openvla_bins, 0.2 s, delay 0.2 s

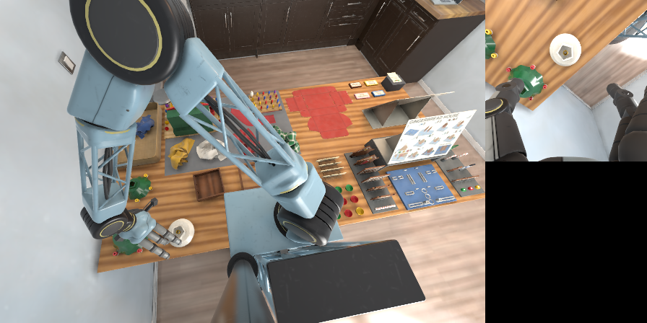R -366 271 719, 0 44 90, 79 55 -27, 141, tips 0 -83 176, 30 125 157, 0 81 178, -30 125 157. Base. Camera 1905, 0 -43 -90

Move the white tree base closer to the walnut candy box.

128 134 140 128 128 128 237 128 128 128 128 128 128 128 128 128 128 128 128 128 128 128
